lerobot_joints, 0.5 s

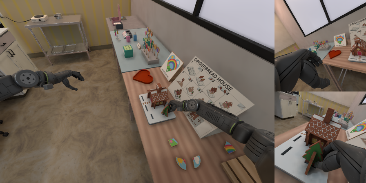R joints 52 37 -77 64 92 -28 -2, 596 -160 53, -11 36 -93, 94 34 2, 3, tips 12 32 105, 17 48 105, 3 48 105, -11 44 102, -23 45 91. L joints 81 83 -92 102 114 -24 -12, 541 342 300, 22 -38 -90, -91 25 -32, 45, tips 12 -10 104, 18 -68 106, 4 -68 105, -10 -69 102, -23 -70 92. Torso joints 892. Base. Camera 134 8 703, 69 6 -72, 9 -100 0
{"right_j1.pos": 51.5, "right_j2.pos": 36.7, "right_j3.pos": -76.8, "right_j4.pos": 64.3, "right_j5.pos": 91.7, "right_j6.pos": -27.9, "right_j7.pos": -2.0, "right_grip.pos": 4, "right_thumb_x.pos": 12.4, "right_thumb_y.pos": 32.3, "right_thumb_z.pos": 104.7, "right_index_x.pos": 17.4, "right_index_y.pos": 48.0, "right_index_z.pos": 105.4, "right_middle_x.pos": 3.4, "right_middle_y.pos": 48.5, "right_middle_z.pos": 104.8, "right_ring_x.pos": -10.6, "right_ring_y.pos": 43.8, "right_ring_z.pos": 102.4, "right_little_x.pos": -23.2, "right_little_y.pos": 45.4, "right_little_z.pos": 91.2, "left_j1.pos": 80.8, "left_j2.pos": 82.8, "left_j3.pos": -91.7, "left_j4.pos": 101.9, "left_j5.pos": 113.7, "left_j6.pos": -24.2, "left_j7.pos": -12.1, "left_grip.pos": 56, "left_thumb_x.pos": 12.4, "left_thumb_y.pos": -10.3, "left_thumb_z.pos": 104.5, "left_index_x.pos": 17.9, "left_index_y.pos": -67.9, "left_index_z.pos": 105.7, "left_middle_x.pos": 3.5, "left_middle_y.pos": -67.8, "left_middle_z.pos": 105.5, "left_ring_x.pos": -10.5, "left_ring_y.pos": -68.6, "left_ring_z.pos": 102.0, "left_little_x.pos": -22.8, "left_little_y.pos": -70.3, "left_little_z.pos": 91.6, "t1.pos": 891.8, "forward.pos": 0.0, "left.pos": 0.0, "turn_left.pos": 0.0}

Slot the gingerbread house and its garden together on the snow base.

{"right_j1.pos": 50.0, "right_j2.pos": 35.1, "right_j3.pos": -75.6, "right_j4.pos": 61.3, "right_j5.pos": 93.4, "right_j6.pos": -27.4, "right_j7.pos": -5.6, "right_grip.pos": 0, "right_thumb_x.pos": 14.3, "right_thumb_y.pos": 44.3, "right_thumb_z.pos": 100.6, "right_index_x.pos": 17.3, "right_index_y.pos": 40.6, "right_index_z.pos": 102.4, "right_middle_x.pos": 3.4, "right_middle_y.pos": 44.9, "right_middle_z.pos": 103.4, "right_ring_x.pos": -10.6, "right_ring_y.pos": 43.9, "right_ring_z.pos": 102.4, "right_little_x.pos": -23.2, "right_little_y.pos": 45.4, "right_little_z.pos": 91.2, "left_j1.pos": 80.8, "left_j2.pos": 82.8, "left_j3.pos": -91.7, "left_j4.pos": 101.9, "left_j5.pos": 113.7, "left_j6.pos": -24.2, "left_j7.pos": -12.1, "left_grip.pos": 56, "left_thumb_x.pos": 12.5, "left_thumb_y.pos": -10.4, "left_thumb_z.pos": 104.5, "left_index_x.pos": 17.9, "left_index_y.pos": -67.3, "left_index_z.pos": 105.4, "left_middle_x.pos": 3.6, "left_middle_y.pos": -67.5, "left_middle_z.pos": 105.4, "left_ring_x.pos": -10.6, "left_ring_y.pos": -68.1, "left_ring_z.pos": 102.0, "left_little_x.pos": -22.6, "left_little_y.pos": -70.0, "left_little_z.pos": 91.4, "t1.pos": 891.8, "forward.pos": 0.0, "left.pos": 0.1, "turn_left.pos": 0.0}
